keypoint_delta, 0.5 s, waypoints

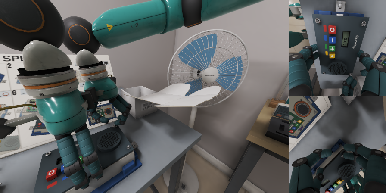R -101 192 255, 14 99 7, 98 -13 -13, 26, tips 0 -22 129, 12 21 130, -12 21 131. L -128 193 151, 4 100 7, -59 -3 81, 97, tips 0 59 145, 12 -55 147, -12 -55 147. Base. Head -46 22. Camera 254, 0 37 93, 100 0 0

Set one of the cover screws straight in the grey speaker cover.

R502504501496501501505500500t500500499i500500500m500500500 L501504505510505479491497503t500455494i500537498m500532498 B500500500
